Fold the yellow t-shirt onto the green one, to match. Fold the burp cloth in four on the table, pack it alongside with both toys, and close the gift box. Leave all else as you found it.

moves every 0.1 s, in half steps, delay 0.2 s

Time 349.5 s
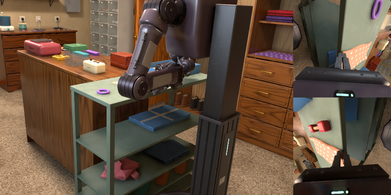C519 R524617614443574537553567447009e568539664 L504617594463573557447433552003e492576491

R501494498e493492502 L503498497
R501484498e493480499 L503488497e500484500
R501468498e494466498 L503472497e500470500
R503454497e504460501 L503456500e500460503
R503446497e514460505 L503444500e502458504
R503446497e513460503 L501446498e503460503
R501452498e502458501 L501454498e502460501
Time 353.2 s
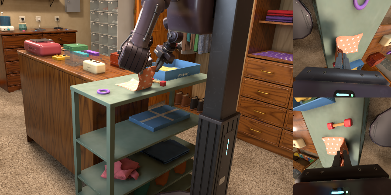C519 R516591622460590521564543436009e565487669 L496591603495585553436457564003e494550486

R477498523486500485500e513488503 L482498527486502488500e393496592
R473500522486500485500 L473500525485502487500e335460571
R473502522488500487500 L467504519483500486500e352442557
R475502523486500488500 L470506519483500486500e392446551
R477504523486500488500 L474506520486500485500e424452551
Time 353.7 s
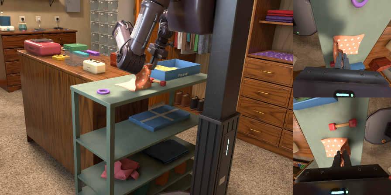C519 R510591628472596509568526431009e571485671 L490591609507590543432473568003e483554510

R479506524488500489500 L477506523488500487500e444460549
R477508523489500488500 L476508524488500489500e459464550
R477512523489500488500 L476510524488500489500e469468550
R477514523489500491500 L476514524487500491500e474468551
R477516523489500491500 L475516523487500494500e477466554
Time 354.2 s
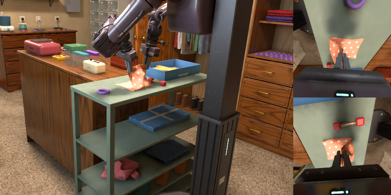C519 R503593635484599497570509429009e568485670 L482593616518594530430491570003e463542523

R479516521491500489500 L477516523486500495500e483466556
R484514515494500492500 L484514515489500498500e489474549
L495506506
R503500500 L501498498499500502500
L503496497
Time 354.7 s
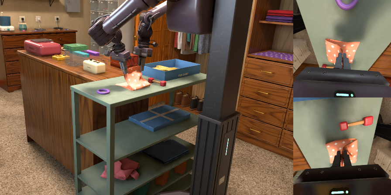C519 R496598642493599487570496429009e562488667 L476598623524595518429505571003e458533537

hold
hold
hold
hold
R502500501 L503498497
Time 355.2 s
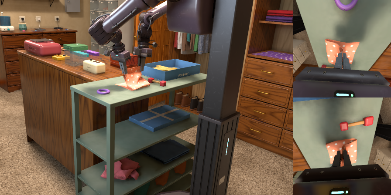C519 R496598642493599487570496429009e562488667 L475598623523596517429504571003e458533537

hold
hold
hold
hold
hold
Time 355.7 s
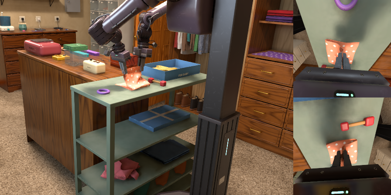C519 R496598642493599487570496429009e562488667 L475598623523596517429504571003e458533537

Le495492506
Le482476505
Le471460506
Le469452508
L501498498e472452510
Le475452513
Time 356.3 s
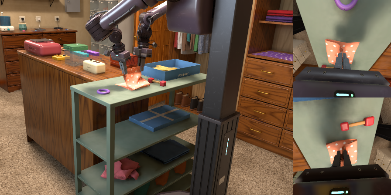C519 R496598642493599487570496429009e562488667 L476598623523596517429504571003e454528537

Le478452513
Le480450514
Le483450517
Le486450519
Le489446522
